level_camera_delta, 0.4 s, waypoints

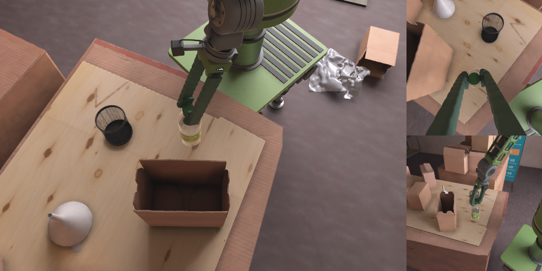R -39 731 397, -30 95 -11, -35 0 94, 31. Camera 929, 0 91 40, 100 0 0

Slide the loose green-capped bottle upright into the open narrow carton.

R499350480500469500494
